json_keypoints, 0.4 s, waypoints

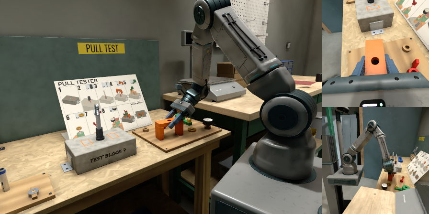R 501 -44 62, 30 71 -64, 92 -38 1, 45. Base. Camera -7 603 355, 62 -74 -25, -77 -64 -2
{"arm": {"points": [464.4, -129.4, 138.4, 470.5, -31.7, 61.8, 530.6, -56.4, 62.6]}, "base": [0.0, 0.0, 0.000]}

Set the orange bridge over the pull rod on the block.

{"arm": {"points": [465.2, -118.8, 180.1, 476.6, -22.7, 104.1, 527.1, -43.5, 105.0]}, "base": [-0.1, 0.0, 0.000]}
